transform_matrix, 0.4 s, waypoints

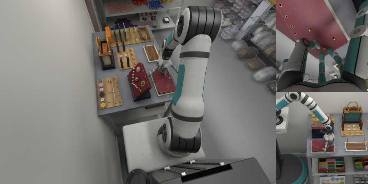R 578 -144 69, 0 0 -100, 100 -6 0, 30, tips 0 -22 147, 112 -37 130, 14 18 147, -14 19 147, -112 -37 129. Base. Head -12 60. Camera 8 172 825, 49 -10 -87, -21 -98 0
matrix: 0.056 0.998 0.002 0.578 0.998 -0.056 -0.002 -0.144 -0.002 0.002 -1.000 0.069; gripper: 0.030; thumb: 0.000 -0.022 0.147; index: 0.112 -0.037 0.130; middle: 0.014 0.018 0.147; ring: -0.014 0.019 0.147; little: -0.112 -0.037 0.129
base: 0.000 0.000 0.000
head: -0.207 1.048

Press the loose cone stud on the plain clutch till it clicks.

matrix: 0.058 0.998 -0.004 0.595 0.998 -0.058 0.001 -0.145 0.000 -0.004 -1.000 0.069; gripper: 0.015; thumb: 0.000 -0.015 0.147; index: 0.113 -0.037 0.129; middle: 0.009 0.012 0.147; ring: -0.009 0.013 0.147
head: -0.207 1.045
